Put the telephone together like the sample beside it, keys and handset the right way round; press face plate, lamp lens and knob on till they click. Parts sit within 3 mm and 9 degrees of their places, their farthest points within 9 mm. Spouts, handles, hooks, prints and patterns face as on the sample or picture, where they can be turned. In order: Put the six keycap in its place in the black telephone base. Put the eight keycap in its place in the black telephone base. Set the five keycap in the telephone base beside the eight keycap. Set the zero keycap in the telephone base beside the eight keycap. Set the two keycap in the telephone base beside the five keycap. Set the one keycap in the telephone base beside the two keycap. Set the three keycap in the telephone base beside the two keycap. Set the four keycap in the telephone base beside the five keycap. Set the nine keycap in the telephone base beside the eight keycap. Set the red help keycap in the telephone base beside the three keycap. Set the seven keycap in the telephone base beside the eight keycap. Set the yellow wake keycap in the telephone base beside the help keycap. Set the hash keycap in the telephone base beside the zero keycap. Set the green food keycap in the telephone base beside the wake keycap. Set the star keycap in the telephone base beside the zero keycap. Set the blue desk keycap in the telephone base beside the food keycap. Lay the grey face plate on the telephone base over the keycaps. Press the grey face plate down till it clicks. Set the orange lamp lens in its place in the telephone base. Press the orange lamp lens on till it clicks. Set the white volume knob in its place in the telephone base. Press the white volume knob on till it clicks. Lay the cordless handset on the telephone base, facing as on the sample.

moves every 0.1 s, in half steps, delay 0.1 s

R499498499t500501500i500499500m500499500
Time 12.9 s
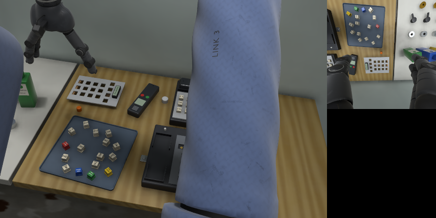C546 R436643434499600500403500526152t500408677i515590678m485590678e528533378

R499496499t500509500i500491500m500491500
Rt500512500i500488500m500488500
R497496497t500511500i500489500m500489500
R497496497t500509499i500490499m500490499
Rt500507499i500489499m500489499
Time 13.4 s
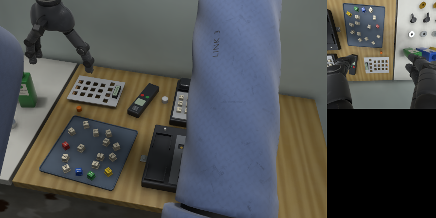C546 R436643434499600500403499526137t500419677i515579679m485579679e528533378

Rt500506500i500489500m500489500
Rt500506500i500488500m500488500
Rt500507500i500488500m500488500
Rt500508500i500488500m500488500
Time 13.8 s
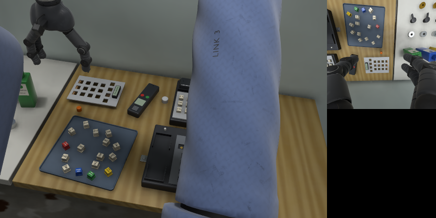C546 R436642434499600500403499526116t500427677i515566678m485566678e528533378

R497496497t500508500i500488500m500488500
Rt500509500i500488500m500488500
Rt500509500i500488500m500488500
Rt500509500i500488500m500488500
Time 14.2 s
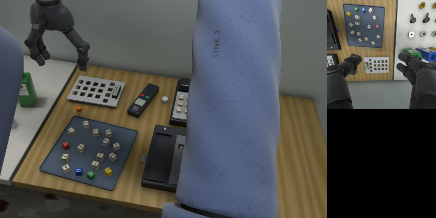C546 R436642434499600500403499526092t500437677i515552678m485552678e528533378

Rt500509500i500488500m500488500
Rt500509500i500488500m500488500
Rt500511500i500488500m500488500 B498500500
Rt500512500i500488500m500488500 B489500500
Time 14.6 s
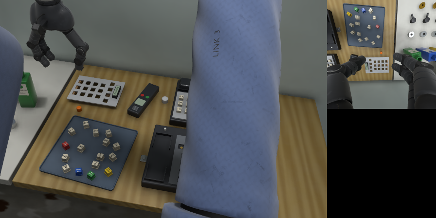C546 R436642434499600500403499526068t500448677i515538678m485538678e528533378

Rt500512500i500488500m500488500 B476499500
R494494492t500512500i500488500m500488500 B471499500
Rt500512500i500495500m500495500 B478500500
Rt500512500i500495500m500495500
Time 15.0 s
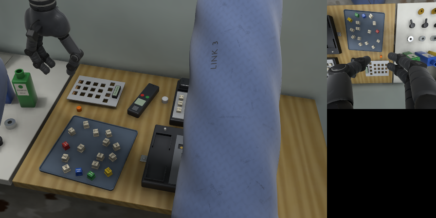C546 R434642426499600500403499526040t500461677i515524678m485524678e527533370

Rt500512500
Rt500501500
Rt500502499i500496499m500496499
Rt500505500i500499500m500499500
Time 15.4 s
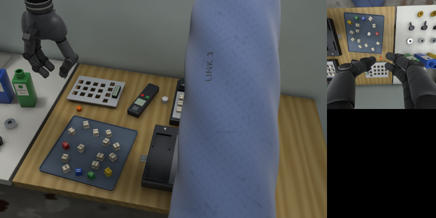C546 R433643425499600499403499526023t500474677i515520678m485520678e525534368

Rt500505499i500498499m500498499
hold
Rt500502500i500501500m500501500
Rt500502500i500499500m500499500
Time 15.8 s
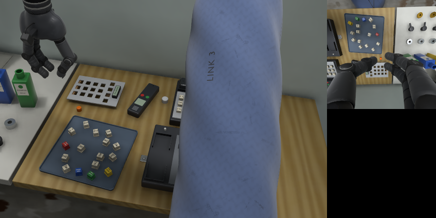C546 R433642424499600500403499526017t500478676i515517677m485517677e526533367

hold
R499498496500498500500i500501501m500501501
R499498496500494500500
R499498493500484500500
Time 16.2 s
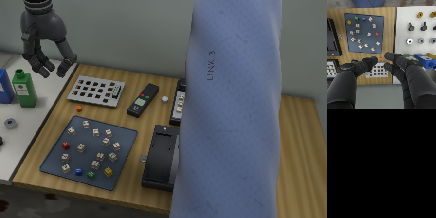C546 R433642424499600500403499525015t500479676i515517678m485517678e526533368

R498498484500466500500i500501500m500501500
R501498476500450500500
R503496472500436500500e501474482
R503496469500426500500e498468479
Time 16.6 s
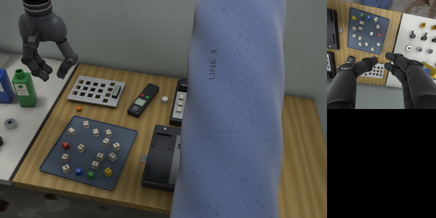C546 R433642421499600500400499502017t500479676i515519678m485519678e527531366

R503498466500424500500e500472480
R503498466500424500500e500474480
R503500469500424500500e498474479
R503498469500422500500
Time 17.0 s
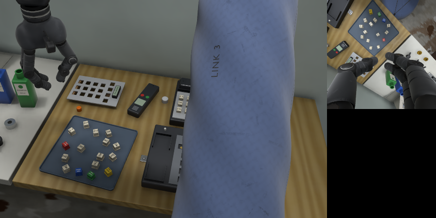C546 R434642415500600500414500448017t500479676i515519678m485519678e527524361

R503498466499422499500
R503498466499424499500
R501498467500424500500e497472475
R503496469499424501500e497470472
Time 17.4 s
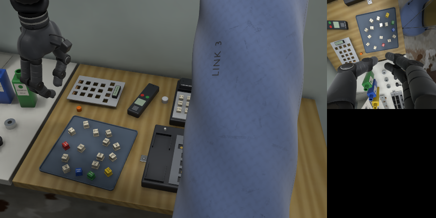C546 R435642408500600500457500410017t500479676i515519678m485519678e526517356

R504496467499424501500
R504502467500424500500
R501512467500424500500
R501528467500422500500e489486489
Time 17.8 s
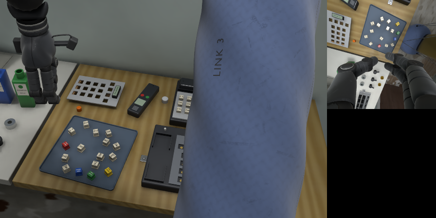C546 R436642401500600500513500401017t500479676i515519678m485519678e526511349

R503552469500424500500e483496500
R503568466500424500500e483508511
R503578466499422501500e480516517
R503576469499424501500
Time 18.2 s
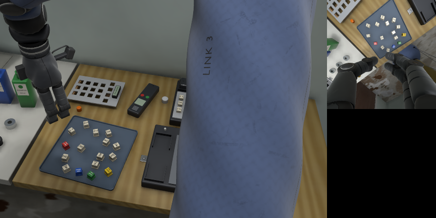C546 R437653394500600500566500425017t500479676i515519678m485519678e522509349

R503574469500424500500
R503576466500426500500
R503576469500432500500e469524523
R501576476500446500500e469528526
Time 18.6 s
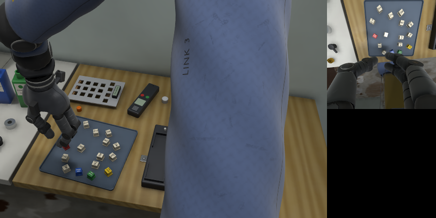C546 R438670388500600500596500473017t500479676i515519678m485519678e517513353

R500574483500464500500e473536533
R499564490500482500500e480538534
R499544496500492500500e489528526
R499522499e496518516
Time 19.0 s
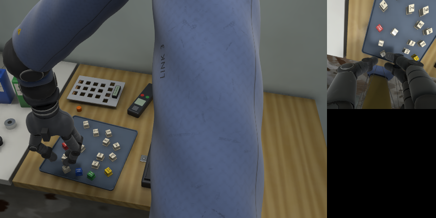C546 R439687384501600500600499502017t500479676i515519678m485519678e510520359

Re501508507
hold
hold
hold
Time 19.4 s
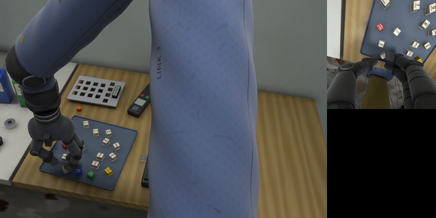C546 R439690384500600500600500503017t500479676i515519678m485519678e509522360

R500510503500502500500e517526520
R500522506e529546537
R499530504500502500500e520546534
R497528500e503530523
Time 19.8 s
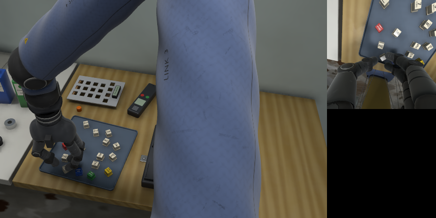C546 R439693385500600500600500502017t500479676i515519678m485519678e512526364

R497520497e496518513
R497512497t500503501i500496500m500496500e497512509
Rt500504501i500495500m500495500e500508506
Ri500495500m500495500
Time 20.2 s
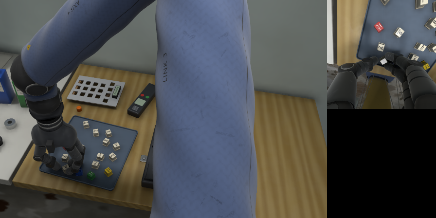C546 R439698385500600500600500502014t500481677i515517678m485517678e512531367

Rt500505500i500495500m500495500
Rt500501500i500498500m500494500
Rt500502499i500498499m500499499
R499498499t500504498i500497498m500498498
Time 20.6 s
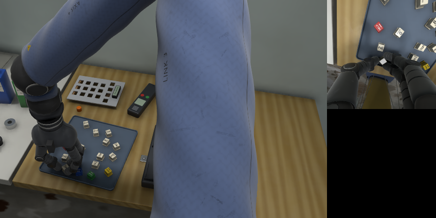C546 R439697385500600500600500502009t500483678i515514679m485513679e512531367

R499490499
R501480499500502500500i500498499m500498499
R507460499500510500500
R516446498500520500500
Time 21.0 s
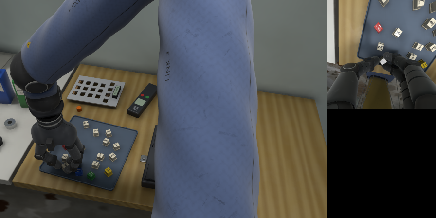C546 R439695385500600500600500500008t500483677i515514678m485514678e513530366

R533454498501540501500e555478481
R549470498500558503500e571492488
R562486500500570503500e579506494
R565496499501576501500e579514497
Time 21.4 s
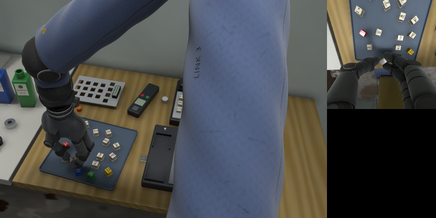C546 R448686385499600500594501467008t500483677i515514678m485514678e525525362

R565498499501578501500e578516495
R565498497501578501500e575514492
R565498497503578500500e569512490
R565498497503578500500e566512487
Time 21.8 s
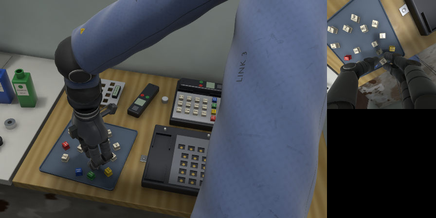C546 R463686385497600503560504420008t500483677i515514678m485514678e542527360

R565498499503578500500e562512485
R564498498501576499500e558512487
R564498498501578499500e552510484
R564498498503578497500
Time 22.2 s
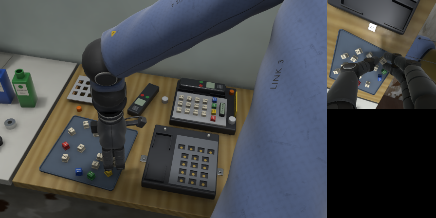C546 R478686385499600505506505400008t500483677i515514678m485514678e556529357

R564498498503578497500
R565498499503578497500e549510481
R565498499503578497500e544506481
R562496500503578497500e542508483
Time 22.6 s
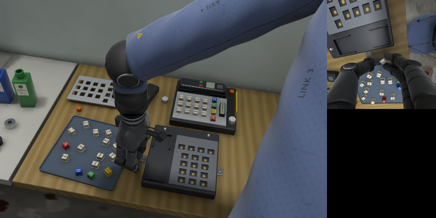C546 R493686385504600506449507414008t500483677i515514678m485514678e567531353

R564496498501578496500e542510483
R564498498501576496500e559534485
R565498499501578496500e572550487
R566500501501578496500e564540484
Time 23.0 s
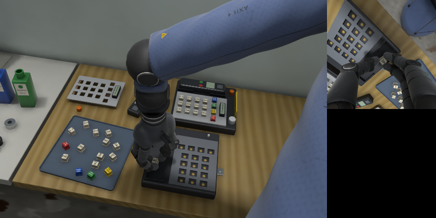C546 R509686385509600503407509464008t500483677i515514678m485514678e583537347

R564498501501578496500e548522480
R561496501500578494500e548524480
R564496501499578496500e566552478
R565498499499576496500e569554475
